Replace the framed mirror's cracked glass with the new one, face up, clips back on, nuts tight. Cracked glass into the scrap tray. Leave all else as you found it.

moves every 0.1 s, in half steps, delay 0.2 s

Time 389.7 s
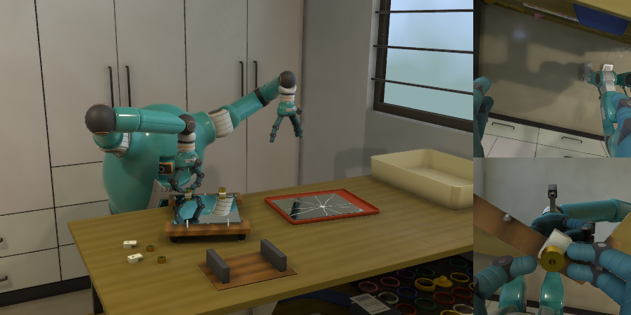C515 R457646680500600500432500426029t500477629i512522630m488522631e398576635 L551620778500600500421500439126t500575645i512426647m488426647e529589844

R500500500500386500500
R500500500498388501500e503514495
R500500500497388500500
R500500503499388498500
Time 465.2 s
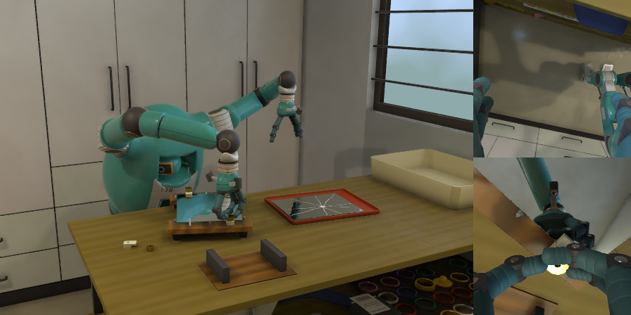C515 R494647617500600500566500575005t500488629i512499623m488521632e424578642 L551620778500600500421500439126t500575645i512426647m488426647e529589844

R500500503500546500500t500510494i500500502m500483492
R500502503500518500500t500509495i500502503m500486494
Rm500490496
R500502506t500506496i500503503m500494498
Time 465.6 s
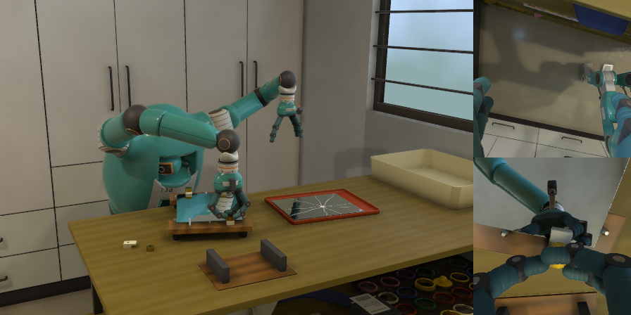C515 R494647617500600500594500534001t500489629i512498624m488516631e425577643 L551620778500600500421500439126t500575645i512426647m488426647e529589843

Rt500504497i500504504m500497500
Rt500503498i500504504m500498500
Rt500502498i500505504m500499500
Rt500499499i500508504m500501500
